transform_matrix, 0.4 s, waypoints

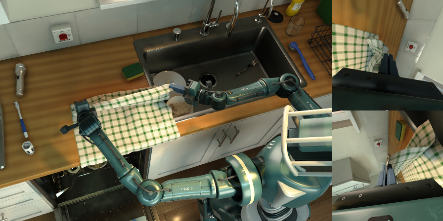R 513 296 1095, 70 67 -26, -18 -19 -96, 2. L 524 687 1094, 77 10 -63, 63 -2 77, 2. Camera -151 671 2241, 43 -24 -87, -33 -94 9
right matrix: 0.692 -0.185 0.697 0.513 -0.721 -0.189 0.666 0.296 0.009 -0.964 -0.265 1.095; gripper: 0.002
left matrix: -0.066 0.633 0.771 0.524 0.995 -0.016 0.099 0.687 0.075 0.774 -0.629 1.094; gripper: 0.002

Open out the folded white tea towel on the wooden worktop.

right matrix: 0.708 -0.264 0.655 0.463 -0.706 -0.270 0.655 0.299 0.004 -0.926 -0.378 1.048; gripper: 0.000
left matrix: 0.209 0.807 0.552 0.483 0.918 -0.356 0.173 0.688 0.336 0.470 -0.816 1.052; gripper: 0.000
